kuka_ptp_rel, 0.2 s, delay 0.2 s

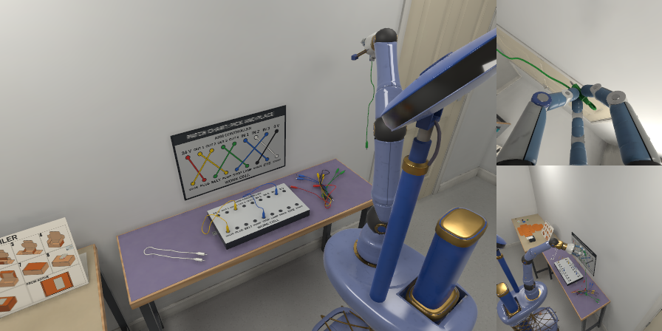R joints -31 6 -80 57 7 52 0, 463 -358 775, 65 -67 -36, 25 -25 93, 7, tips 0 -9 144, 13 5 146, -11 3 146. Torso joints 592. Base. Camera -356 830 1157, 69 -45 -57, -58 -81 -6

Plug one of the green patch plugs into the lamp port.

GRIP(0.0)
